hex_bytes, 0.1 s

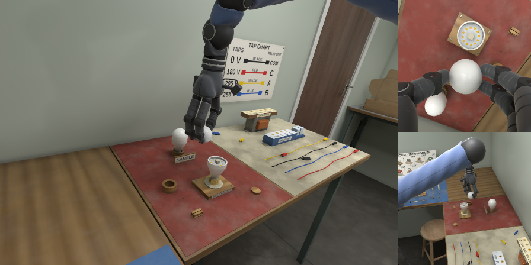R 43 241 582, 0 100 1, -51 1 -86, 45, tips 0 -34 176, 15 34 178, -15 34 178. Base. Camera 405, 5 39 92, 99 -12 0

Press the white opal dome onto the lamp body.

8D781A865800800800CCC800800800800800800800800800800800800
